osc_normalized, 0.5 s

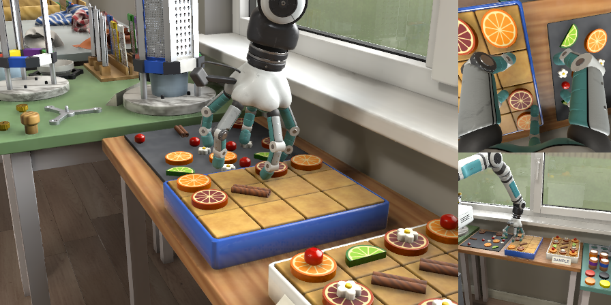R 590 -152 75, -16 16 -97, 89 45 -7, 107, tips 0 -61 147, 58 -19 147, 35 49 146, -37 51 146, -60 -18 147. Base. Camera 212 -940 400, 38 85 -35, 91 -41 -1

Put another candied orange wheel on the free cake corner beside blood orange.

[-0.002, 0.002, 0.054, 0.000, 0.000, 0.000, -0.39, 0.000, 0.000, 0.000, 0.000, 0.000, 0.000, 0.000, 0.000, 0.000, 0.013, -0.011, 0.001, 0.025, -0.001, 0.006, 0.000, 0.000, 0.000]
